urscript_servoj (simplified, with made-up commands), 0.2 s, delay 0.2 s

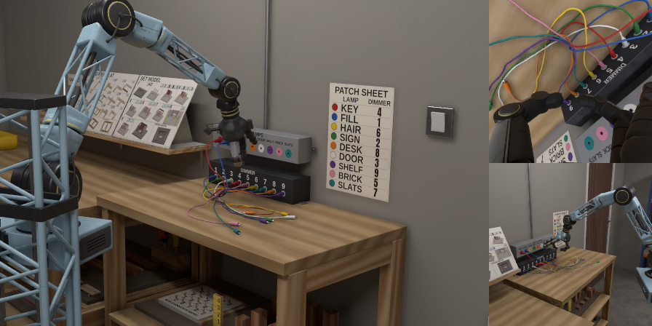R joints 1 28 -24 97 20 38 -46, 789 -242 146, 34 -10 -94, 92 23 31, 23, tips 0 -24 158, 30 125 157, 0 22 160, -30 125 157. Torso joints 409. Base. Camera -1297 -1089 573, 91 37 -19, 38 -93 1
servoj([0.0130, 0.4873, -0.4173, 1.6843, 0.3445, 0.6682, -0.8070])
rq_move(217)
set_thumb([0.000, -0.024, 0.158])
set_index([0.030, 0.125, 0.157])
set_middle([0.000, 0.022, 0.160])
set_ring([-0.030, 0.125, 0.157])
set_torso([0.409])
set_base([0.000, 0.000, 0.0000])

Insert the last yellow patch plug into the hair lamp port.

servoj([-0.0720, 0.5662, -0.6520, 1.6847, 0.2749, 0.7541, -0.4932])
set_thumb([0.000, -0.025, 0.158])
set_index([0.030, 0.124, 0.157])
set_ring([-0.030, 0.125, 0.156])
set_base([0.000, 0.000, 0.0002])
